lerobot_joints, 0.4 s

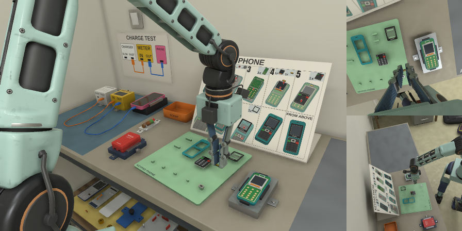R joints 37 25 -29 110 16 49 -17, 256 -387 81, 0 1 -100, -84 -55 -1, 11. Torso joints 280. Camera -275 -157 493, 88 -19 -43, -26 -96 -9
{"j1.pos": 36.5, "j2.pos": 25.1, "j3.pos": -28.5, "j4.pos": 110.2, "j5.pos": 16.1, "j6.pos": 49.0, "j7.pos": -16.9, "grip.pos": 8, "t1.pos": 280.4}

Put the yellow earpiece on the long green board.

{"j1.pos": 47.2, "j2.pos": 33.2, "j3.pos": -27.3, "j4.pos": 98.2, "j5.pos": 18.3, "j6.pos": 53.1, "j7.pos": -27.1, "grip.pos": 6, "t1.pos": 280.4}
